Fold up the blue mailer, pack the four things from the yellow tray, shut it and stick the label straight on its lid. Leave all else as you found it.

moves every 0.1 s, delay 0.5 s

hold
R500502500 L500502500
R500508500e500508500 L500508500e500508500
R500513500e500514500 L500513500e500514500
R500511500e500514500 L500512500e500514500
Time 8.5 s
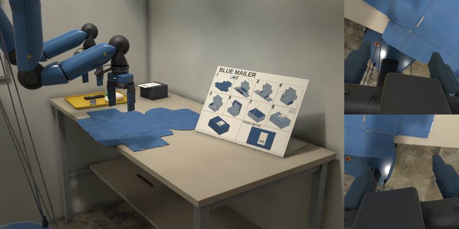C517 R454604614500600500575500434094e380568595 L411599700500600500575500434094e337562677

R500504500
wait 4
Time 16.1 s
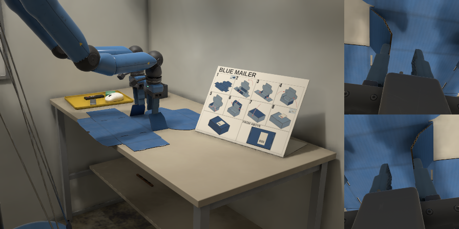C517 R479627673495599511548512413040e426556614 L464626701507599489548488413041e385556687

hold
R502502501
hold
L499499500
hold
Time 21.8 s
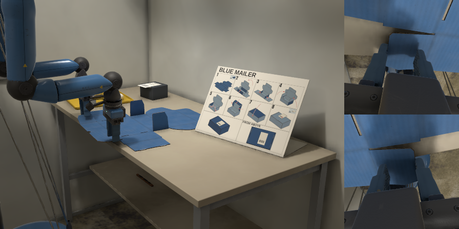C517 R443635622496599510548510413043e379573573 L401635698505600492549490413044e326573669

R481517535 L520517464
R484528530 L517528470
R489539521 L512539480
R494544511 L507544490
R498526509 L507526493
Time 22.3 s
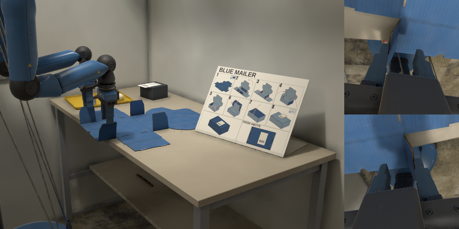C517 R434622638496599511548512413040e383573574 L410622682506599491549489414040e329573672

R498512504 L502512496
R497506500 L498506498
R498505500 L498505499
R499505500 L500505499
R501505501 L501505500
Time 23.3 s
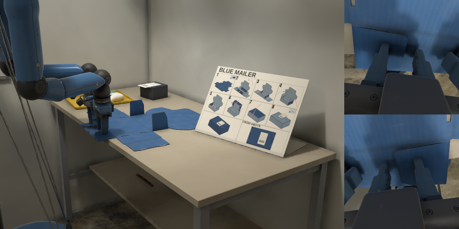C517 R428639648494599513548514413040e385573577 L416639671506599488548487413041e333573673

R505485492 L496486509
R510465484501500500500 L491466519499501499500
R516456481502501498500 L491456526500500497500
R522458479502501496500 L493459530502499496500
R529470475502501497500 L495469537502500497500
R537483474501500498500 L498482545502500498500
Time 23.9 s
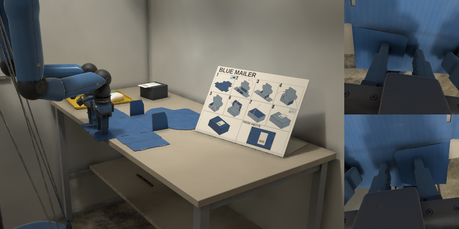C517 R428639648494599512548513413040e385573576 L415639671506599489548487413040e332573673

R542499474 L501498549501500500500
R544511474498500500500 L501511551500500502500
R544516474498500501500 L501516551
R543516473499500502500 L501516551500500502500
R542515472499500501500 L500515551500500502500
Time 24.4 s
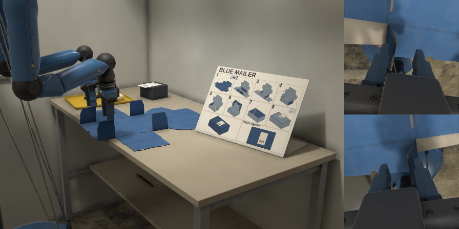C517 R438620638498599516548515413040e382573574 L412620686511599490547486413040e329573671

R542515473498500501500 L500515550500500502500
R542517474498500501500 L500517550500500502500
R540519476498500501500 L501518546500500502500
R525520486 L502519528
R509520497 L502520510
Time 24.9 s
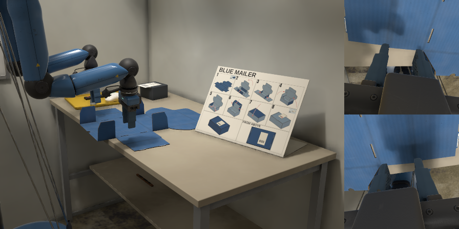C517 R461625623496599515548515414040e392573581 L412625713509599489548486413040e339573676

R499520502 L502520499
R497518504 L502518495
R496511506 L503511493
R496504508 L504504492
R494504511 L506504490
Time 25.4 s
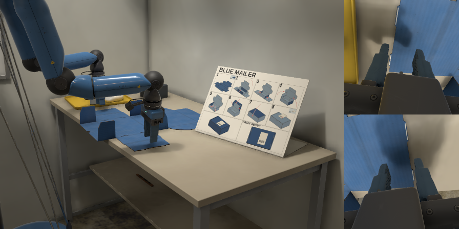C517 R481635611493599513548515413040e408571584 L412635736506599487548486413040e351570688

R494504512 L506504489
R496504509 L505504492
R496503508 L504503493
R496499508 L504500493
R496495508 L504495492
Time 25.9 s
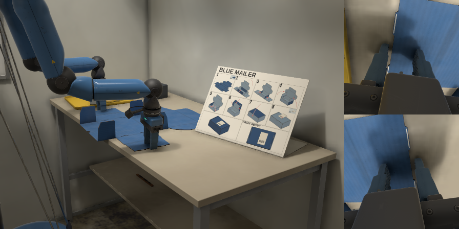C517 R480641614495599511548512413041e408570585 L414641734506599489548488413041e352570688

R495488509 L505488491
R493482510504500502507 L505482489496501498507
R490478515 L507477483
R487476520 L510476478
R484479526 L513479472
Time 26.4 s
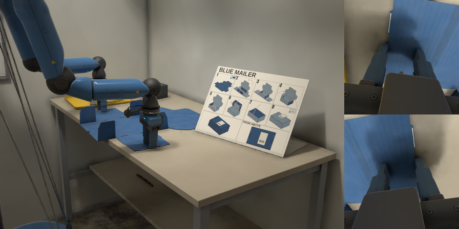C517 R480641615495599510548511413043e407571585 L414641733505599491548490413043e351571687

R481485530 L515485468
R480493534 L517493465
R479501535 L518501463
R479512535 L518512464
R481522532 L516522466497500500500
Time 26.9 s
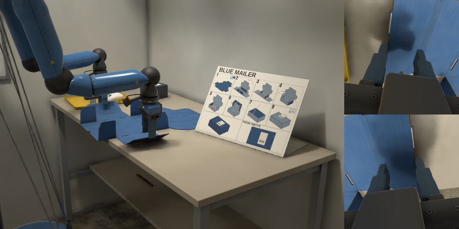C517 R478630618496599510548510413043e406571585 L417630730505600492548490413043e351571686

R483531527 L514531471
R487535520 L510535478
R494526510 L505527489
R499505505
hold
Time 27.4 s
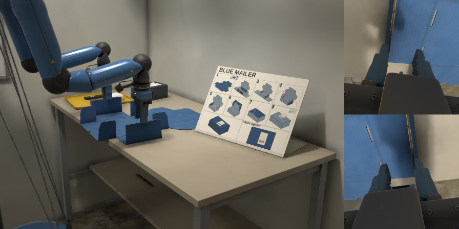C517 R469622634496599512548512413039e404571588 L426622714507599490548488413040e352571682

hold
hold
hold
hold
R506483491 L496483511
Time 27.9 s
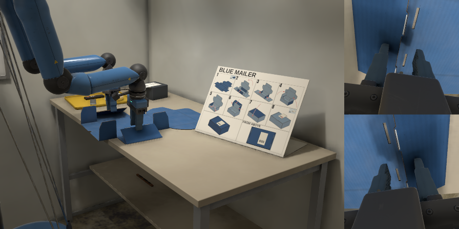C517 R464633644493599512547514413040e403571590 L431633704506599488548487413041e353571680

R508465481500500499500 L490464521500501498540
R496461475502500496500 L490459517502503495540
R481467474503501494460 L493464505503507492540
R467479478500501496500 L502478489502516491540
R458490484497500498500 L512493477500525492540
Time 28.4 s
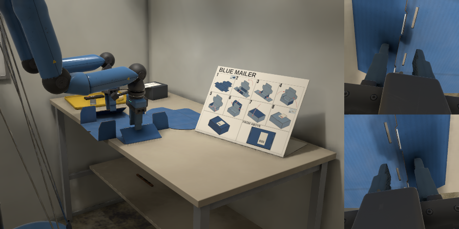C517 R464632643493599513548514413040e402571589 L430632704506599488548486413041e352571681

R453499489495500499500 L517502472499529494531
R452504491494500500500 L518503472499529494500
R451505492494500501500 L518503472499529494500
R452506492494500501500 L517503472498529494500
R457515493495500501500 L517504471498529493500
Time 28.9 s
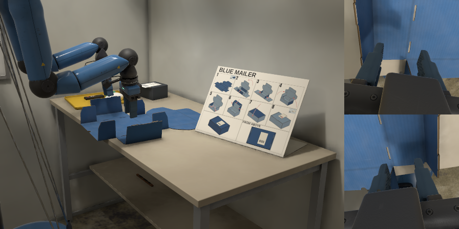C517 R458616632500599515548513413035e392573581 L428615708516598489535484408063e348572680

R465526495496500501500 L517508469499528492500
R482537498 L519513467499528491500
R497542501 L520519466499527490500
R502528502 L520526465499525489500
R501509501 L520530464499523488500
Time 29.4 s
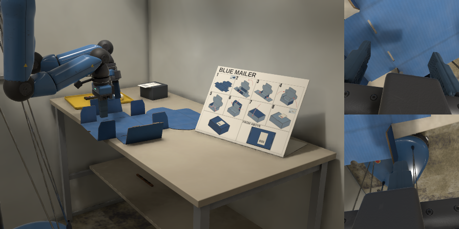C517 R429618627501600504548503412000e375571565 L438617691518596476473481405094e353571679

L519532465499522488500
L517531467499520489500
L511523478499512493500
R501500500 L505515491500505496500
R505500503 L501512499
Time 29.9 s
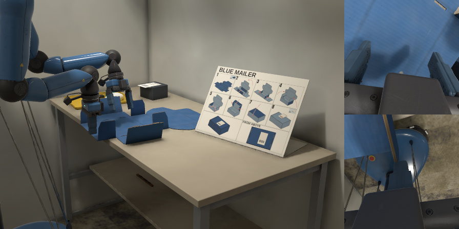C517 R423634626500600500548500412000e374571562 L448625674519592466431488429094e358570678

R509498506 L500511500
R514490508 L500510500
R518482510
R524479514
R528481516
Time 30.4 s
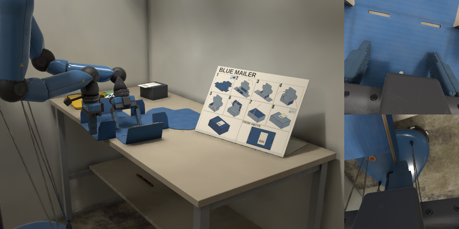C517 R423634626500600501548501412000e375571563 L455640660522588459412500452094e365568676

R530485518500500499500
R532491519
R532498519
R531504518
R529510516
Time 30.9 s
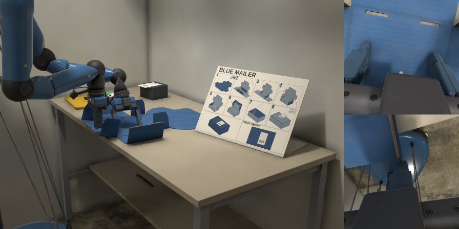C517 R431626630499600500548501412000e380573571 L456640661523588459412500452094e366567676

R525512514
R514511507
R505507502
hold
hold
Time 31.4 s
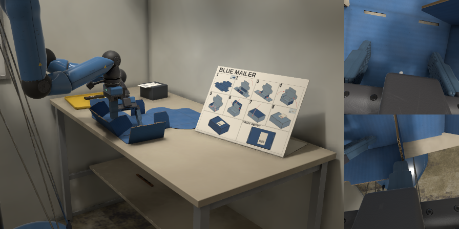C517 R446621640501600500548500412000e392573584 L456640661523588459412500452094e366568676

R511493505502500498500
R523482512503500495500
R535483519503500495500
R541493522501500497500
R544498523501500498500
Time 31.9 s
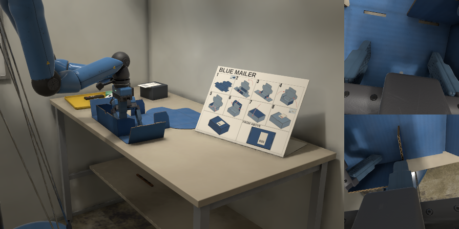C517 R451623643501600501548500412000e395572586 L456640661523588459412500452094e366568676

R545499523501500498500
R544499523501500498500
R544499523501500497500
R543499523502500497500
R543501522
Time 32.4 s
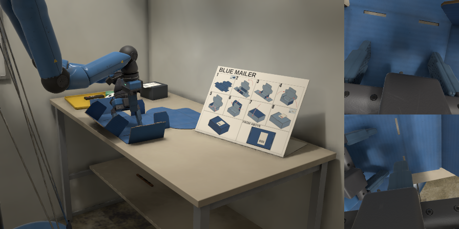C517 R464617650507600504548500412000e403570594 L456640661523588459412500452094e366568676

R538513519501500498500
R530526516
R518534510500500500500
R508536504499500502500
R500531500499500503500
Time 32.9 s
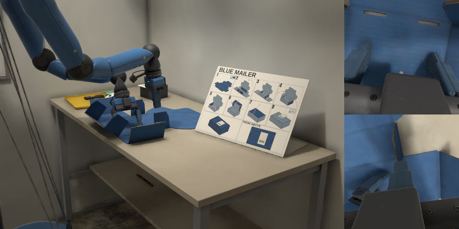C517 R488616662511599506548500412000e421561607 L456640661523588459412500452094e366568676

R494516497499500502500
R489504493500500500500
R485496491502500497500
R482492489503500494500
R479490488504500492500
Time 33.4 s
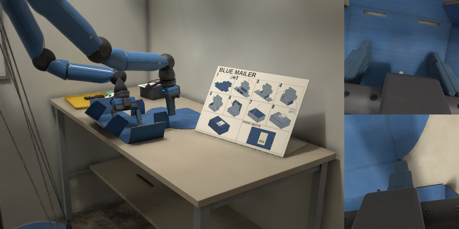C517 R501631669510599505548500412000e438546619 L456640661523588459412500452094e366568676

R476490488505499492500
R474492487504499493500
R473495486503500494500
R473498486502500495500
R473501486502499496500
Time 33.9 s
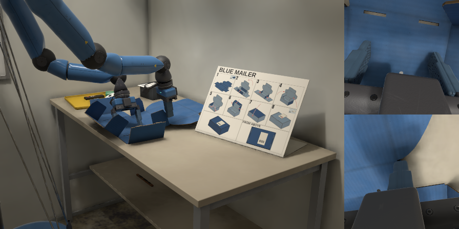C517 R498627667519598510548500412000e424560609 L456640661523588458412500452094e366568676

R473504487502499497500
R475506487502500497500
R477508488502500497500
R480508489502500497500
R484508491501500498500
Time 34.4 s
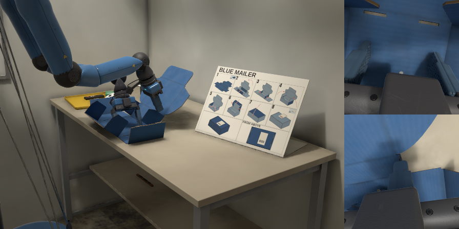C517 R486620661535592519548500412000e405570595 L455640661523588459412500452094e366568676

R489507494
hold
hold
hold
R498504499
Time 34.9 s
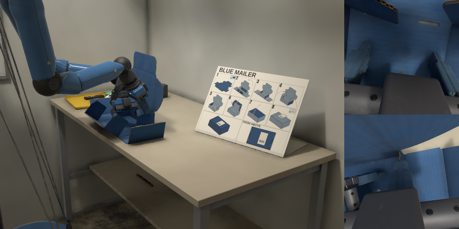C517 R474621655542588523548500412000e393573585 L455640660523588459412500452094e366568676

L498507501501499501460
L496491508503499502460
L491473517506498503460
L485463523508498504500
L475465525510499506460
L470468525511500507460
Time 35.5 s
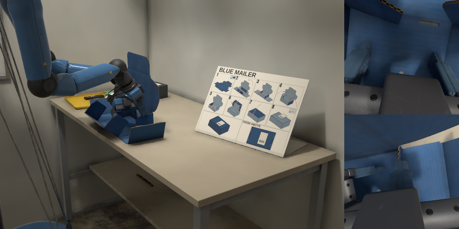C517 R473622654543587523548500412000e392573584 L455640660523588459412500452094e366568676

L467471526512500507463
L466473527513499508500
L464476527512499508500
L461483527511500507500
L460492527510500506500
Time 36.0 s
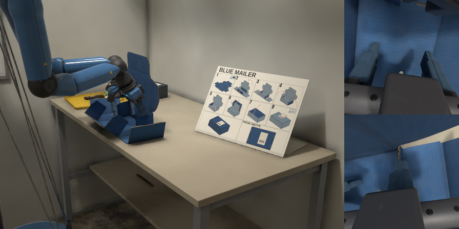C517 R473622654542588523548500412000e392573584 L448627669518594470413501451061e359570676

L464505525508499505500
L472516521506499505500
L486517513
L499512507502500501500
L509507506
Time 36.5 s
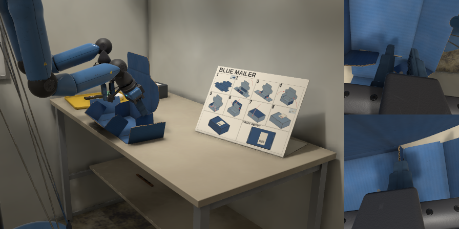C517 R473622654542588523548500412000e392573584 L429613683506599491413501451024e349572675

L515507508
L517509510
L517511510
L516513510
L515515509500500499500
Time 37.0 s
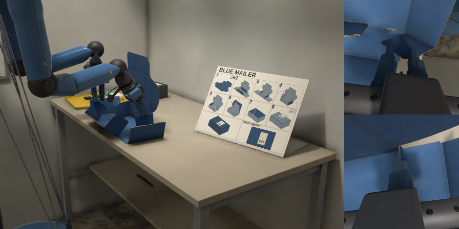C517 R473622654542588523548500412000e392573584 L418618692500600500413500451024e341573674

L514517509502500496500
L512518508503500494500
L506516505503500494500
L500512501503500495500
L498508499502500496500
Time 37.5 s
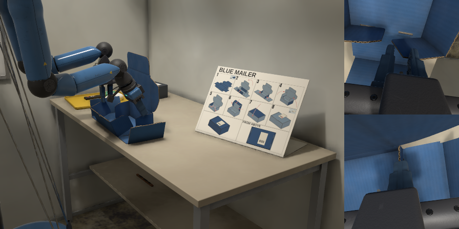C517 R473622654542588523548500412000e392573584 L428620698500600501413501451024e352571678

hold
hold
R502491487498499504540 L499509500499499501500
R506480474496499507500 L500509501499498501500
R510483463495499508500
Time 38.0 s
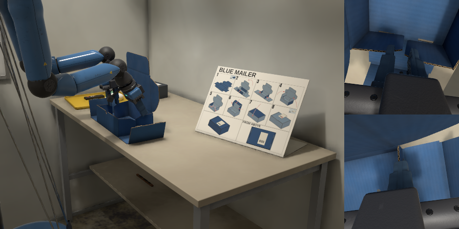C517 R473622654542588523548500412000e392573584 L434624701509599506413511451024e351572677

R513492455494499510500
R515496451493499512500
R515498450493499512500
R514503451493499511500
R513510456493500510500
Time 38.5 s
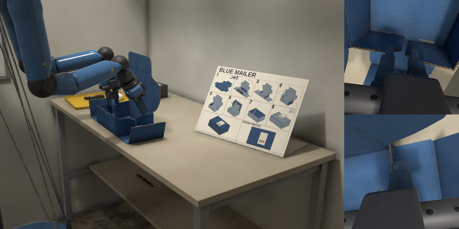C517 R474618649538590521549500413000e392573583 L434624701510599506414512450024e351572677

R507527474496500507500
R502543492498500503500
R497549503
R495545509
R492536513 L500510500
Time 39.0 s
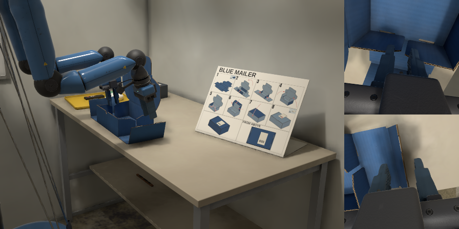C517 R482616620517598510551500414040e400572584 L434624701510599506414512450024e351572677

R492524516
R493512514
R494505510
R495503509
R495502509
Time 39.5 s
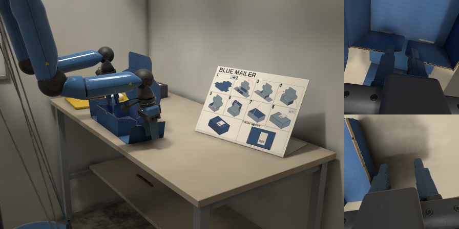C517 R482636617512599508551501414040e401572584 L434624701510599506414512450024e351572677

R496499508
R496495507501499501500
R496488508503499502500
R496483509507500504500
R494481512511500506500
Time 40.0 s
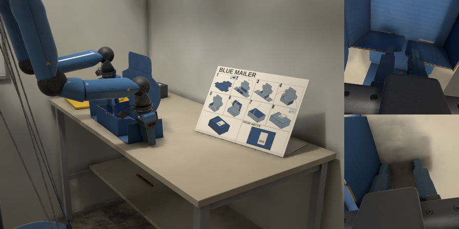C517 R479642622513599507550500413038e400572585 L434624701510599507414512450024e351572677

R492480515514499508500
R490482518515499509500
R489486521515500509500
R488490523515500509500
R487493524515499509500
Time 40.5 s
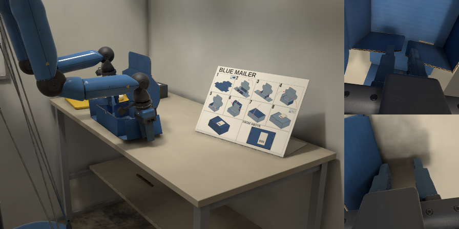C517 R478637624511599510550503414038e399572584 L434624701510599507414512450024e351572677

R487497524514500509500
R488500522514500509500
R491502518514500509500
R494499514513500508500
R497491508511500506500
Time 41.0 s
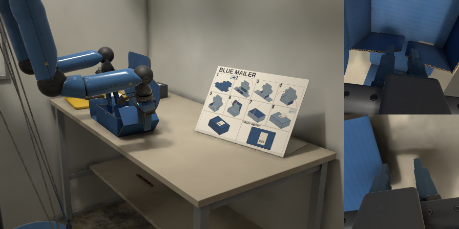C517 R473627631497593535548532419039e401572584 L434624701510599507414513450024e351572677

R498485506508500505500
R495489511503500502500
R491497518499500499500 L499509500
R488501522497500498500 L499506500498499502500
R489502521495500498500 L499504499498500503500
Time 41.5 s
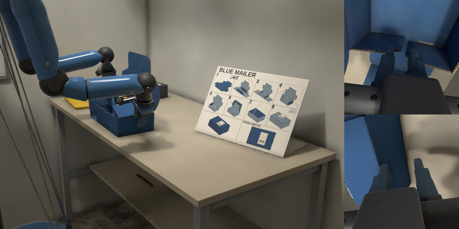C517 R467625641482579558541560431040e402572583 L434624701510599507414512450024e351572677

R493504514489499496500 L499504499498500502500
R497506506483498493500
R499506502481498493500
R499507501481498493500
R498508500481498495500
